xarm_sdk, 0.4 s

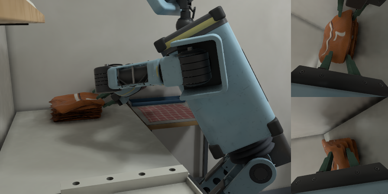R 609 -302 884, 79 25 -56, -49 -28 -83, 41. L 533 -170 886, 87 -10 -48, -49 -27 -83, 42. Base. Camera -13 1209 1251, 23 -95 -23, -97 -23 -1
right.set_servo_cartesian([609.5, -302.2, 884.3, -123.9, -5.8, -68.5])
right.set_gripper_position(321)
left.set_servo_cartesian([532.6, -170.4, 886.1, -120.3, -16.5, -87.3])
left.set_gripper_position(323)
base.move(0.0, 0.0, 0.0)

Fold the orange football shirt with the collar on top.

right.set_servo_cartesian([609.4, -302.2, 884.3, -124.0, -5.8, -68.5])
right.set_gripper_position(274)
left.set_servo_cartesian([532.5, -170.5, 886.0, -120.3, -16.5, -87.3])
left.set_gripper_position(277)
